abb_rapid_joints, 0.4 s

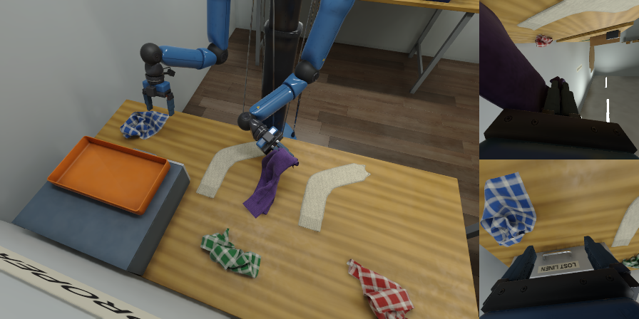R joints 28 2 119 9 -105 -25, 452 -377 174, 31 0 -95, 0 100 0, 94. L joints -34 8 74 -85 -95 79, 515 189 164, 47 88 -7, -82 46 34, 7. Torso joints 750. Base. Camera 1004 201 885, -50 -21 -84, -33 94 -4
T_ROB_R: MoveAbsJ [28.0,2.3,119.0,8.6,-104.9,-24.7], vmax, fine, tool0;
T_ROB_R: g_MoveTo 94.0;
T_ROB_L: MoveAbsJ [-34.0,8.2,73.9,-85.3,-95.3,78.6], vmax, fine, tool0;
T_ROB_L: g_MoveTo 7.3;
Set_torso [749.7];
Set_base [0.0,0.0,0.0];

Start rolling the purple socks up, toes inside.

T_ROB_L: MoveAbsJ [-34.2,9.3,74.5,-83.2,-96.3,94.1], vmax, fine, tool0;
T_ROB_L: g_MoveTo 0.0;
Set_base [0.1,-0.1,0.0];
